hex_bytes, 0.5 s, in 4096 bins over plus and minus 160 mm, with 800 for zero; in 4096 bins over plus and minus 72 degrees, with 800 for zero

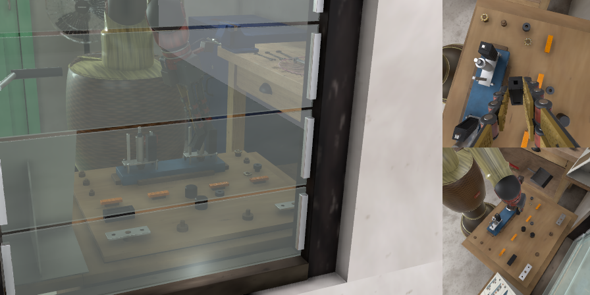R -44 427 1338, 26 94 22, 64 0 -77, 20. Base. Camera 596, 1 34 94, 100 -2 0

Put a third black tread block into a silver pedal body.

8E05AF69F7719E68FCFF1800800800
